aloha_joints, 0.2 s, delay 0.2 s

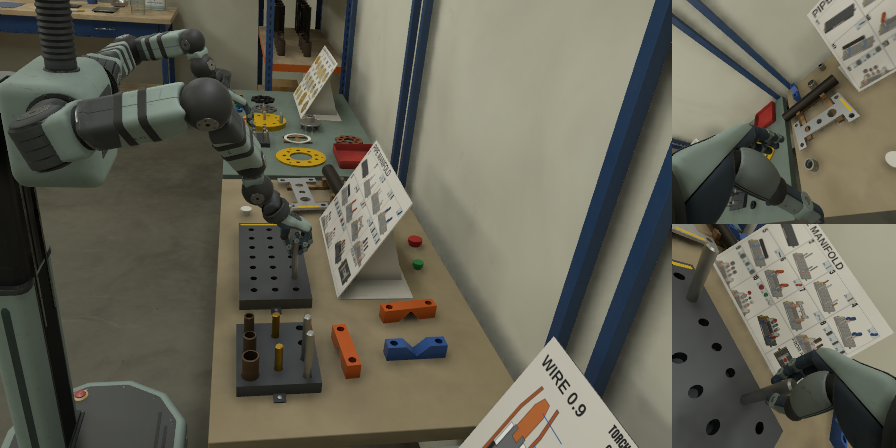R joints 112 12 37 100 26 23 -21, 547 -72 110, 2 0 -100, 97 24 2, 9, tips 13 28 104, 20 50 106, 4 49 105, -8 36 47. L joints 171 90 26 125 84 21 -33, 411 429 252, 0 0 -100, -91 -42 0, 81, tips 13 10 103, 18 -89 104, 3 -89 105, -11 -90 102. Torso joints 817. Base. Camera 400 -1251 808, 18 87 -46, 98 -16 8
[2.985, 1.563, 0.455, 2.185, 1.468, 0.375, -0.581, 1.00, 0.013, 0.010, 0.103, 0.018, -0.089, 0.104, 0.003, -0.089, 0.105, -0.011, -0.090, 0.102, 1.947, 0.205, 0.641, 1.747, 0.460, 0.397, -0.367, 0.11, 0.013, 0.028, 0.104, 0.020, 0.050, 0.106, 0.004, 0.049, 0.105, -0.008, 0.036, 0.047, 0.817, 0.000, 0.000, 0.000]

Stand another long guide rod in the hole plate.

[2.985, 1.566, 0.454, 2.185, 1.468, 0.377, -0.582, 1.00, 0.013, 0.010, 0.103, 0.018, -0.089, 0.104, 0.003, -0.089, 0.105, -0.011, -0.090, 0.102, 1.930, 0.216, 0.657, 1.741, 0.468, 0.405, -0.383, 0.00, 0.013, 0.037, 0.102, 0.019, 0.044, 0.104, 0.004, 0.045, 0.104, -0.008, 0.036, 0.047, 0.817, 0.000, 0.000, 0.000]
